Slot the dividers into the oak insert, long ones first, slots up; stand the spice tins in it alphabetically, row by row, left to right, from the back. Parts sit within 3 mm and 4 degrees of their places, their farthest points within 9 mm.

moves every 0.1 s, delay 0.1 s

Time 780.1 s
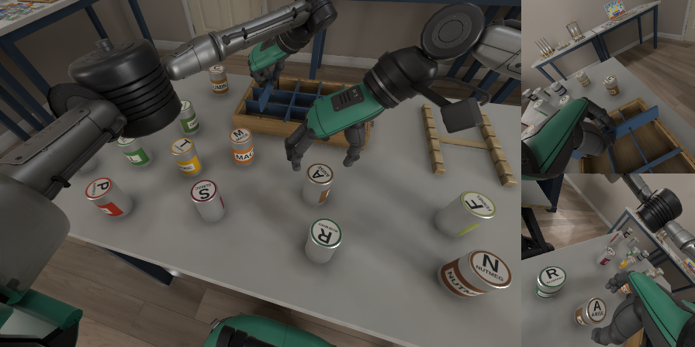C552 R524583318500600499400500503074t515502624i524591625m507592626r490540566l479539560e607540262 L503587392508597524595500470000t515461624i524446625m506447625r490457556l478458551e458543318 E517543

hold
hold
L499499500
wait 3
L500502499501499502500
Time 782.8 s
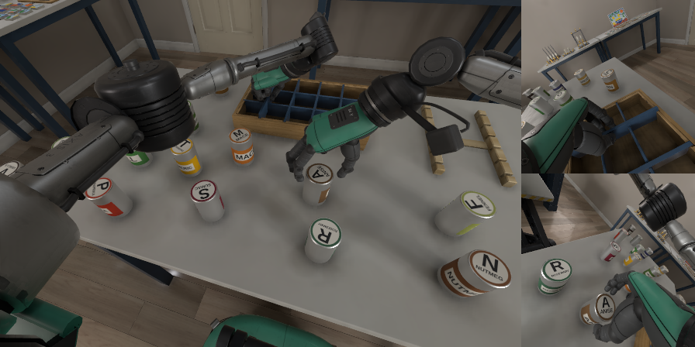C552 R524592317500600499400500503059t515510624i524582625m507584626r490540566l479539560e608544261 L502599392498597526595509471000t515461624i524447625m502448625r490457556l478458551e463549316 E517543

R500508500t500504500i500495500m500495500 L499508500
Rt500504500i500495500m500495500
Rt500504500i500495500m500494499
Rt500504500i500495500m500494499
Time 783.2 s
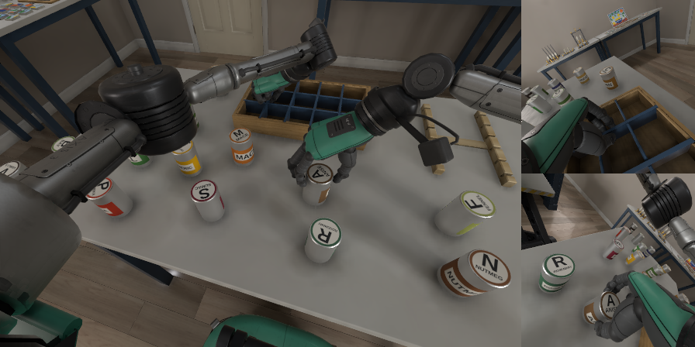C552 R524594317500600500400500503047t515515624i524576625m507578625r490540566l479539560e608545261 L502601392498597526595509471000t515461624i524447625m503447625r490457556l478458551e463549316 E517543

Rt500504500i500495500m500495500
Rt500505500i500498500m500498500
Rt501516497i499494499m499494498r500500498l500501498
Rt502527494i498489498m499489496r500500497l501500497
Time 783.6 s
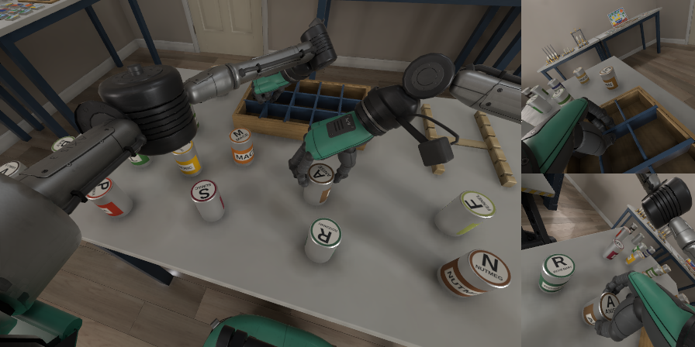C552 R524594317500600500400500503044t515516624i524574625m506576625r490540566l479539559e608545261 L502601392498597526595509471000t515461624i524447625m503447625r490457556l478458551e463549316 E517543

R499500501t502529493i498487497m499487496l501500497
Rt502529493i499484497m500485496r500500497l501500497
Rr500500497
R500500501r500500497l500500498
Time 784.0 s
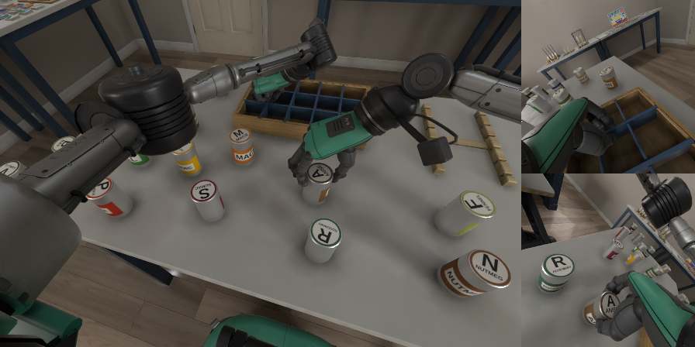C552 R524594317500600500400500503042t515517624i524573625m506575625r490540562l479539555e608545261 L502601392498597526595509471000t515461624i524447625m503447625r490457556l478458551e463549316 E517543

Rr500500497l500500498 Lt501473487i496513494
hold
Rt502526494i498488497m500488497r500501497l500501498 Lt500486495i499507498m502508496
Rt502523495i498489497m500489497l500501498 L499501500t501500500i501500500m500501500
Rt502521496i498490498m500490497 Lt500501500i501499500m499499500
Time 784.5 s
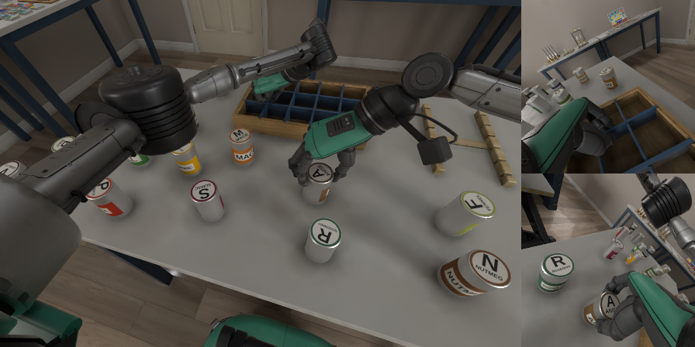C552 R524594318500600500400500503042t515517624i524573625m506575625r491540558l479540553e607545261 L502601392498597526595509471000t515461624i524446626m504447625r490457556l478458551e463549316 E517543

Rt502519496i498491498r499501499l500501499 Lt500501500i500498500m499499500
Rt502518497m500491498 Lt500501500i500498500m499498500
Rt502517497r499501499l500501499 Lt500502500i500497500m500497500
Ri499492499m500492498r500501499 Lt500506500i500493500m500492500r500502503l500501503
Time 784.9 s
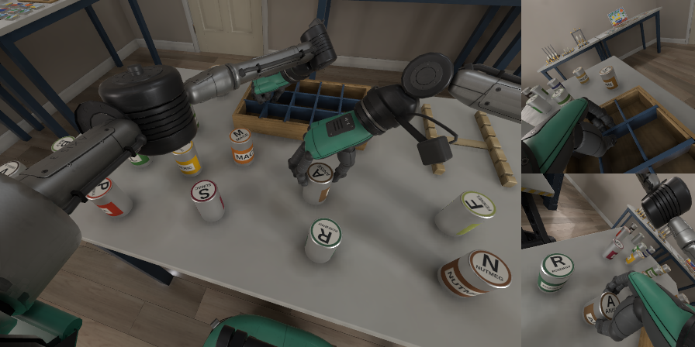C552 R524594317500600499400500503043t515517624i524574625m506575625r490541557l478541551e608545261 L502601392498597526595509471005t515464624i524444625m503445625r490457556l478458551e463549316 E517543

Rt501517497r500502499 Lt500506500m501491500r500503504
R500496500t501516497 L500496500t500504500m503491500r500502506l501502506
R500488500 L500489499t500501500m503497500r500500504l501501503
R503480504500501500500e500487502 L496481498m502501500r500500503l500500502
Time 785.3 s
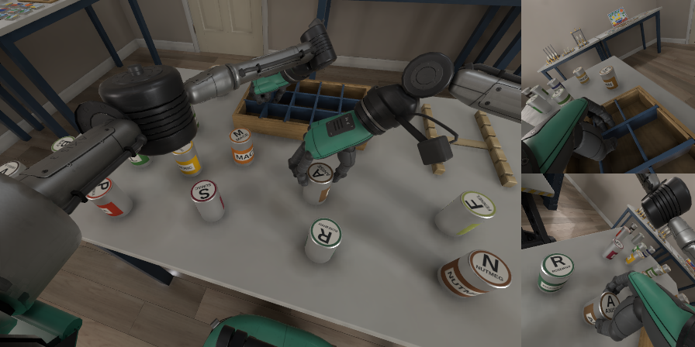C552 R524593317500600499400500503043t515517624i524574626m506575625r490543556l478542551e608544261 L502600392498597526595509471019t515470624i524438625m505435625r490460561l478460555e463549316 E517543

R507474512500504500500e500486502 L489475495r500500502l500500502
R514474523500508500500e499489503 L477476491499501500500r500500502
R520480533499512500500e497492504 L463482486497503500500r500500502e449493505
R524485540500514500500e495492506 L453488482496503500500r500500502l500500502e440495501
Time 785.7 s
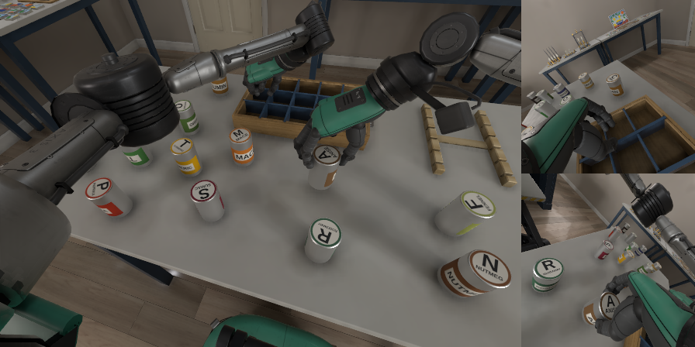C552 R528583325500600499401500511043t515517624i524574626m506575625r490543556l478542551e607539262 L495591389499597525595509470018t515470624i524437626m506437625r490460564l478461558e448546319 E517543

R526486542500514500500e493492507 L449489480496503500500e439496495
R526488542500515500500e491494509 L449491479496503500500l501500501e442497490
R527490543500515500500e489494511 L449490479496503500500
R526494542501515499500e488495512 L448492479496503501500
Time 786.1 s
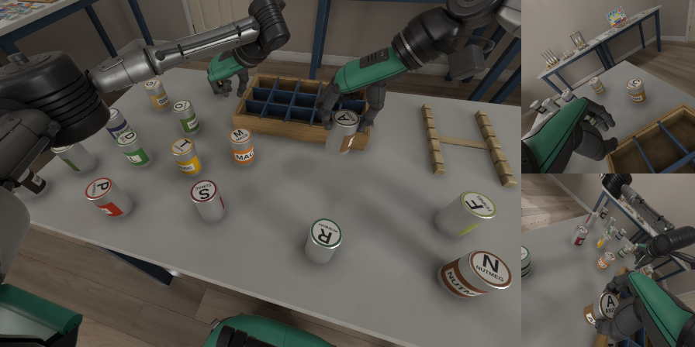C552 R539578343499600498405500532043t515517624i524574626m506575625r490543556l478542551e603537266 L474587381500598521593507465018t515470624i524437626m506437625r490460566l479461559e424544315 E517543

R525496541501514499500e486496513 L448494479496503501500
R521497535501512499500e486497512 L448496479495503500500
R516498526500509500500e488497509 L448498479495503500500
R510499515501506500500 L448499479496503501500
